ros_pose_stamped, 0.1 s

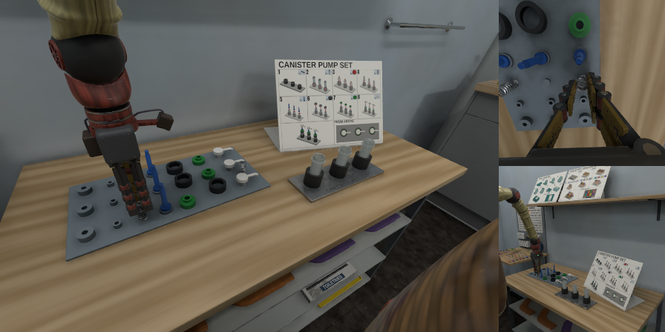R 546 294 58, 0 -1 -100, -98 -19 0, 20. Base. Camera 156 201 397, 76 -29 -57, -32 -95 6
pose: {position: {x: 0.5458, y: 0.2935, z: 0.0580}, orientation: {x: 0.771, y: -0.637, z: 0.002, w: 0.002}}
gripper: {position: 0.0197}
base: {forward: 0.0000, left: 0.0000, turn_left: 0.000}

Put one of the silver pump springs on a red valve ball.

pose: {position: {x: 0.5460, y: 0.2934, z: 0.0620}, orientation: {x: 0.771, y: -0.637, z: 0.002, w: 0.001}}
gripper: {position: 0.0170}
